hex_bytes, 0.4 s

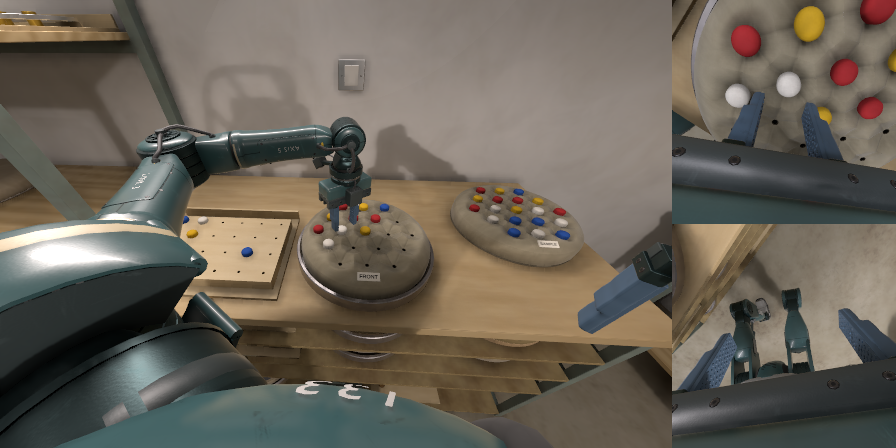R 288 200 68, 0 100 0, 80 0 -59, 110. L 21 356 430, 0 100 0, 86 0 51, 42. Base. Head 36 40. Camera 473, 0 64 77, 100 0 0

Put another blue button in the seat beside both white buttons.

8008008008008008000009C93C58158008008009F5800800800800800
